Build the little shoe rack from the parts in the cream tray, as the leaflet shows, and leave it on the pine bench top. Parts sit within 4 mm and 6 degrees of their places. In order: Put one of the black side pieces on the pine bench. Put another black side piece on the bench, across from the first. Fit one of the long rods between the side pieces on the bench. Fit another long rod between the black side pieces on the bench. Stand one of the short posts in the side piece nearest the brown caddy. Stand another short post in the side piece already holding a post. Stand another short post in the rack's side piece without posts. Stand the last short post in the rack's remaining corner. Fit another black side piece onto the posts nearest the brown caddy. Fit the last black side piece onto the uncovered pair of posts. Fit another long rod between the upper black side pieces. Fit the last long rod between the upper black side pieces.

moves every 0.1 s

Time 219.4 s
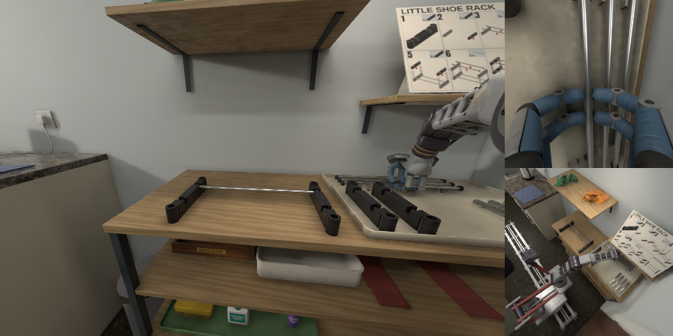C518 R635566394504593537510462592012t518485629i518514629m482515630r482487629e584501291 E507518

R500505502495500501500
R500504501497500500500t500498502
Rr500497501
hold
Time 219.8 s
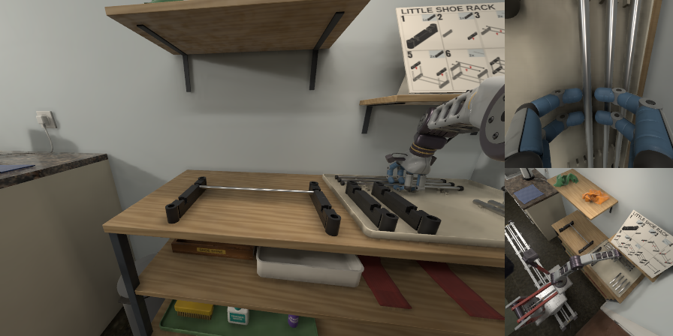C518 R635566395504594533510466594015t518484630i518515631m482516631r482485630e585503293 E507518

Rr500497501
hold
Rt500504501i500496500m500496500r500502501
Rt500505500i500495500m500495500r500504500
Rt500505500i500495500m500495500
Rt500499500i500499500m500498500r500502500
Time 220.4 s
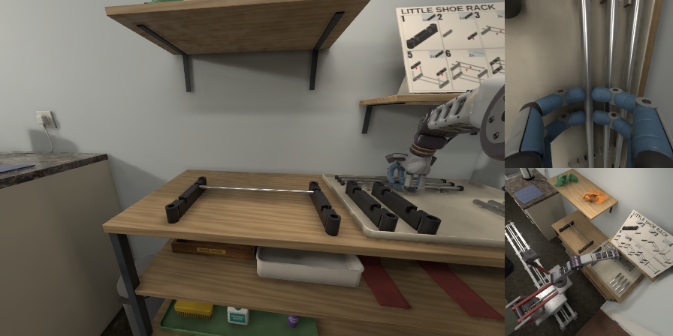C518 R635566394504594533510467594008t518488631i518512631m482512631r482487630e585503293 E507518

Rt500501499i500497498m500497498r500502499
Rt500504497i500493496m500494496r500506497
Rt500505497i500493496m500493496
Rt500502499i500497499m500498499r500503499
R500501500503500500500t500502499i500497498m500497498r500504498
